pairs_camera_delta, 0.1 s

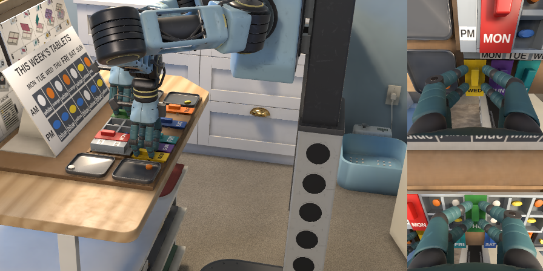R -214 -71 1618, -4 90 43, 19 -42 89, 8, tips 19 -12 130, 19 13 130, -19 12 130, -19 -11 130. L -142 31 1481, -3 90 43, 19 -42 89, 22, tips 19 19 131, 19 -19 131, -19 -19 131, -19 19 131. Base. Camera 1492, 3 -90 -43

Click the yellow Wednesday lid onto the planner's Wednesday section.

R: position x=+4 y=+4 z=+1 rotation rx=-0.3 ry=-0.6 rz=-0.6 grip=-8 thumb thumb_x=+0 thumb_y=+11 thumb_z=-5 index index_x=+0 index_y=-17 index_z=-8 middle middle_x=+0 middle_y=-16 middle_z=-7 ring ring_x=+1 ring_y=+18 ring_z=-9 | L: position x=+0 y=+0 z=+0 grip=-1 thumb thumb_x=+0 thumb_y=+0 thumb_z=+0 index index_x=+0 index_y=+0 index_z=+0 middle middle_x=+0 middle_y=+1 middle_z=+0 ring ring_x=+0 ring_y=+0 ring_z=+0 | base forward=+0 left=+0 turn_left=+0.0
